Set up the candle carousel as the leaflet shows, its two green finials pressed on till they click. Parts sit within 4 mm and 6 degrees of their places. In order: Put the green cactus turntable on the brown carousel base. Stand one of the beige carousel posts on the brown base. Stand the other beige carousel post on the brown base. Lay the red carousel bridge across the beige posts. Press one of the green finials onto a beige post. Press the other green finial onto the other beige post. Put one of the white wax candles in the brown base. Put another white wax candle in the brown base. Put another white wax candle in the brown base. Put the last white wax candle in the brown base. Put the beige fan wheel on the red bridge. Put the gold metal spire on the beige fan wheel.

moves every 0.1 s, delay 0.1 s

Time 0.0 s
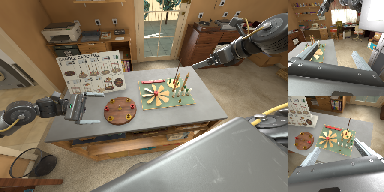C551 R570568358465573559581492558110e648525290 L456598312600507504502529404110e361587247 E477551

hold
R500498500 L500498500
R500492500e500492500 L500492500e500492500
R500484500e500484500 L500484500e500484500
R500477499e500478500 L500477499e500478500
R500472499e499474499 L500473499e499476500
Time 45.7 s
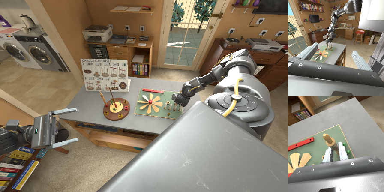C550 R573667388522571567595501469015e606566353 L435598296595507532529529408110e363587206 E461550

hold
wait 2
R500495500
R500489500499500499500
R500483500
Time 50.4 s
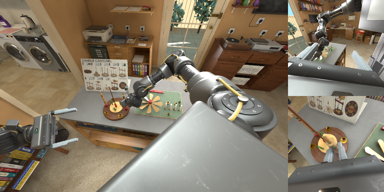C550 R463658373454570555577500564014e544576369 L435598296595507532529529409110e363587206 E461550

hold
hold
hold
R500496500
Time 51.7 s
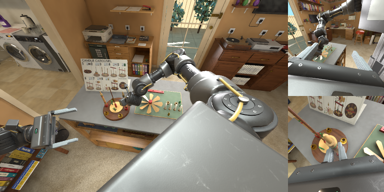C550 R463656373455571554577500564014e545574369 L435598296595507532529529408110e363587206 E461550

R500506499
R500506499
R500506500
R501506500
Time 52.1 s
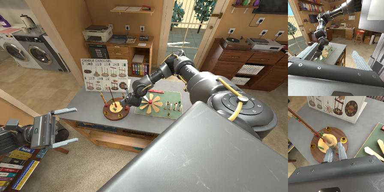C550 R463659373455571554577500564014e544576369 L435598296595507532529529409110e363587206 E461550

R501506500
R501506500
R500506500
R500506500
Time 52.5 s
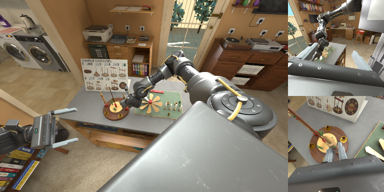C550 R463661373455571554577500564014e544577369 L435598296595507532529529409110e363587206 E461550

R500506500
R500506500
R500506500
hold
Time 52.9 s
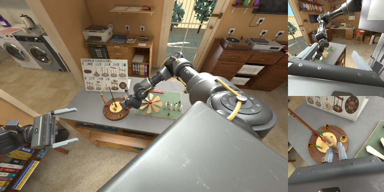C550 R463664373455571554577500564014e544578368 L435598296595507532529529409110e363587206 E461550

hold
hold
R500500500499500500526
hold
hold
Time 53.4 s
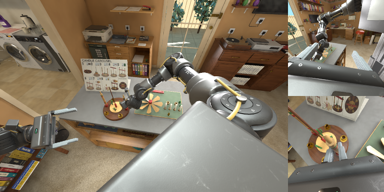C550 R463664373455571554577500564014e544578368 L435598296595507532529529409110e363587206 E461550

hold
R500499500
hold
R501499500
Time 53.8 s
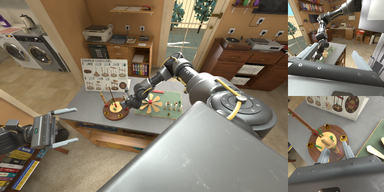C550 R463664373455571554577500564040e544578368 L435598296595507532529529409110e363587206 E461550

R502496498
R505492494
R508487490
R511485488
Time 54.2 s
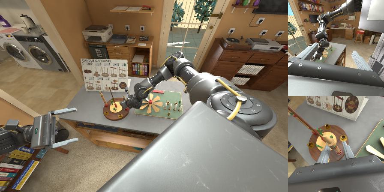C550 R464662372455571554577500564040e545578368 L435598296595507532529529408110e363587206 E461550

R514483488
R517484491500499500505
R522491500500496500500
R526499511499494499500
